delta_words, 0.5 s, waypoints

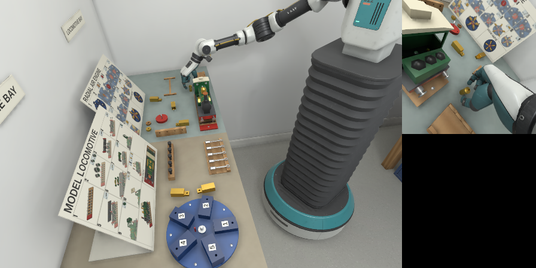R -114 668 1142, 0 100 0, -89 0 -45, 21, tips 15 22 124, 15 72 125, 6 43 74, -10 40 66, -21 39 59. Base. Camera 1553, -5 67 74, 100 8 0

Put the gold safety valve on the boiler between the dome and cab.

R right 0 close 7t500506500i500494500m500500500r500500500l500500500 B500500500
